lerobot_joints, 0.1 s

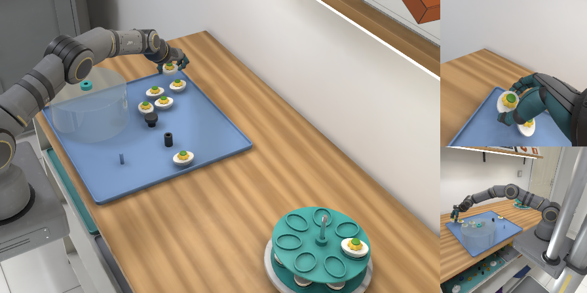R joints -22 66 15 51 -28 21 56, 644 354 56, 1 42 -91, 100 -3 0, 45, tips 13 9 105, 20 67 106, 5 67 105. Torso joints 588. Base. Camera 12 -1044 1021, 38 67 -64, 87 -50 0
{"j1.pos": -22.2, "j2.pos": 65.7, "j3.pos": 14.7, "j4.pos": 51.5, "j5.pos": -28.3, "j6.pos": 21.3, "j7.pos": 55.7, "grip.pos": 56, "thumb_x.pos": 12.7, "thumb_y.pos": 9.0, "thumb_z.pos": 104.6, "index_x.pos": 20.1, "index_y.pos": 67.1, "index_z.pos": 105.5, "middle_x.pos": 5.0, "middle_y.pos": 67.0, "middle_z.pos": 105.0, "t1.pos": 587.6, "forward.pos": 0.0, "left.pos": 0.0, "turn_left.pos": 0.0}

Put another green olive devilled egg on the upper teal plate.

{"j1.pos": -21.5, "j2.pos": 53.2, "j3.pos": 7.8, "j4.pos": 67.2, "j5.pos": -27.7, "j6.pos": 17.8, "j7.pos": 64.1, "grip.pos": 52, "thumb_x.pos": 12.8, "thumb_y.pos": 11.9, "thumb_z.pos": 104.6, "index_x.pos": 20.1, "index_y.pos": 65.5, "index_z.pos": 105.5, "middle_x.pos": 5.0, "middle_y.pos": 66.2, "middle_z.pos": 105.0, "t1.pos": 587.5, "forward.pos": 0.0, "left.pos": 0.2, "turn_left.pos": 0.0}
